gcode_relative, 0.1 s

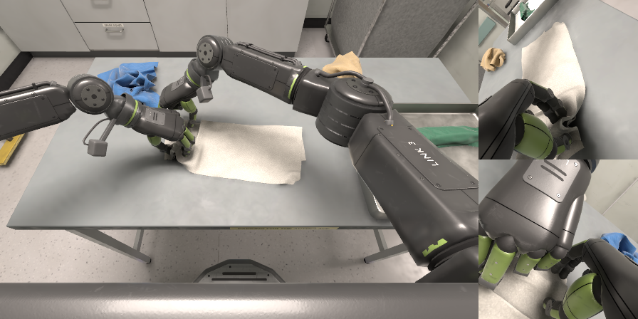R 508 160 842, -6 3 -100, -1 100 3, 34, tips 15 23 124, 23 72 125, 6 72 125, -10 41 64, -21 39 58. L 421 160 841, 7 -3 -100, -7 100 -4, 21, tips 15 -29 124, 24 -66 125, 6 -64 125, -10 -40 64, -22 -39 58. Base. Head 0 58. Camera 92 2 1327, 53 0 -85, 0 -100 0

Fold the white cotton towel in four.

T1 G91 G1 X-0.3 Y0.0 Z7.6 A0.0 B0.0 C0.0 S48.9
T1 M100 (thumb) 0.0 -4.4 0.0
T1 M100 (index) 0.0 3.5 0.0
T1 M100 (middle) 0.0 3.6 0.0
T1 M100 (ring) 0.0 0.0 1.0
T1 M100 (little) -0.3 0.0 0.9
T2 G91 G1 X-0.2 Y0.1 Z8.0 A0.0 B0.0 C0.0 S34.6
T2 M100 (thumb) -0.1 7.3 0.0
T2 M100 (index) 0.0 -6.5 0.0
T2 M100 (middle) 0.0 -7.4 0.0
T2 M100 (ring) 0.0 0.0 0.9
